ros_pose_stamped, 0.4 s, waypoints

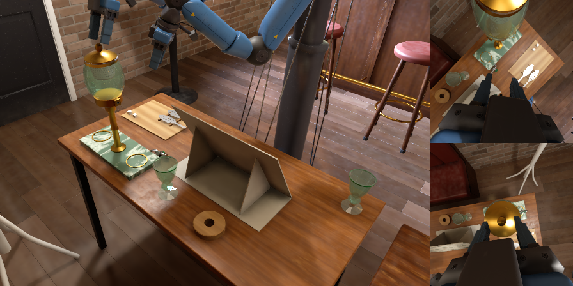R 729 -46 1198, 36 14 -92, 35 -94 0, 56. L 575 35 1119, 30 -21 -93, -58 -82 0, 42. Base. Camera 888 1044 1551, -38 -71 -59, -89 46 2
right_pose: {position: {x: 0.7293, y: -0.0460, z: 1.1977}, orientation: {x: -0.965, y: -0.174, z: -0.192, w: 0.037}}
right_gripper: {position: 0.0559}
left_pose: {position: {x: 0.5747, y: 0.0353, z: 1.1185}, orientation: {x: 0.936, y: -0.298, z: 0.177, w: 0.056}}
left_gripper: {position: 0.0417}
base: {forward: 0.0000, left: 0.0000, turn_left: 0.000}

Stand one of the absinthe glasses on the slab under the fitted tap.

right_pose: {position: {x: 0.7239, y: -0.0857, z: 1.2360}, orientation: {x: -0.944, y: -0.189, z: -0.263, w: 0.060}}
right_gripper: {position: 0.0939}
left_pose: {position: {x: 0.5743, y: 0.0351, z: 1.1188}, orientation: {x: 0.936, y: -0.298, z: 0.178, w: 0.056}}
base: {forward: 0.0000, left: -0.0001, turn_left: 0.000}
